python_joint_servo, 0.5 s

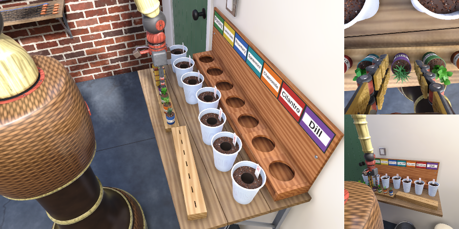R joints -3 26 45 93 0 16 21, 517 29 70, 0 0 -100, -31 -95 0, 44. Torso joints 419. Base. Camera 169 -741 722, 32 64 -70, 86 -50 -6
arm.servo_j([-0.058, 0.459, 0.779, 1.615, -0.002, 0.282, 0.372])
arm.gripper.move(0.044)
torso.move(0.419)
base.move(0.000, 0.000, 0.000)

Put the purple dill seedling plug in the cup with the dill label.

arm.servo_j([-0.059, 0.460, 0.778, 1.614, -0.004, 0.284, 0.374])
arm.gripper.move(0.031)
